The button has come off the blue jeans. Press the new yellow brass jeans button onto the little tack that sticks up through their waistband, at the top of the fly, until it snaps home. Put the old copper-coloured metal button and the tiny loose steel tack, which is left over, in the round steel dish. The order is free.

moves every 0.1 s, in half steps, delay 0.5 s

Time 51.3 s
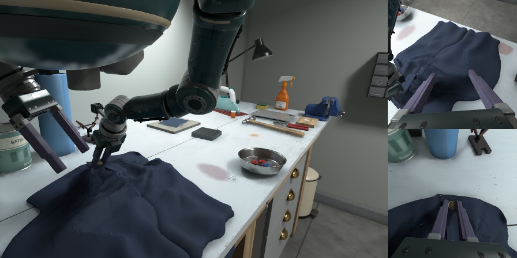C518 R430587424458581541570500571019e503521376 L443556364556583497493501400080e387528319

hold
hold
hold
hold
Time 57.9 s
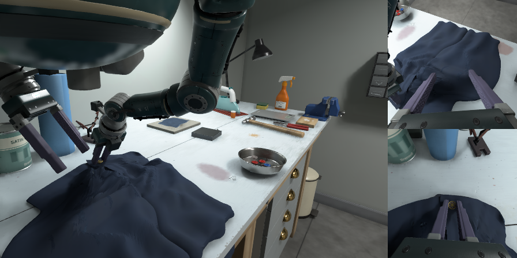C518 R430585425458581541570500571019e503520377 L443556364556583498493501400080e387527319

R500496500
R500488500
R500478500
R502470501498502500500
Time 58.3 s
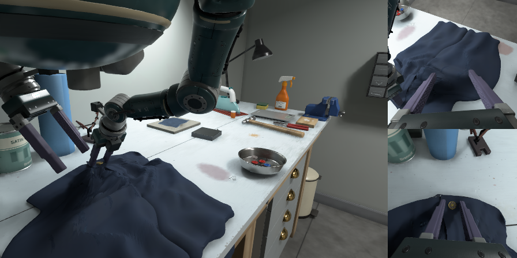C518 R430586425458581541570500571034e503520376 L443556364556583498493501400080e387527319

R509462504498506499500
R519454510495508495500
R529448515492512492500
R538446519489516490500
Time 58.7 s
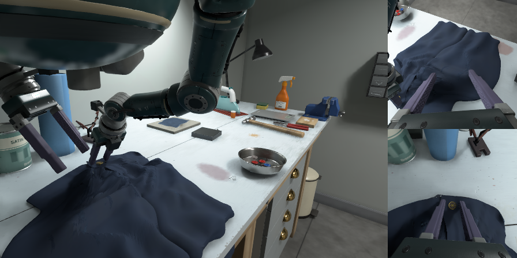C518 R430584425458581541570500571034e503520377 L443556364556583498493501400080e387527319

R540448519489518490500
R537450517490518492500
R530460513492514494500
R521474509495510495500
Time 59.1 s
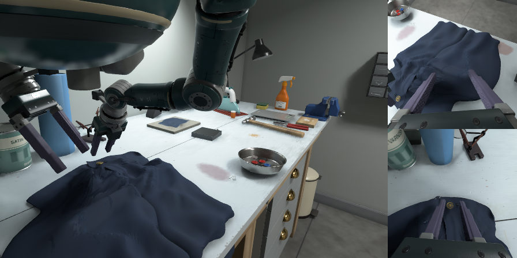C518 R432577426461582541573501569034e506519378 L443556364556583498493501400080e387527319

R509488504
hold
R500500500
hold
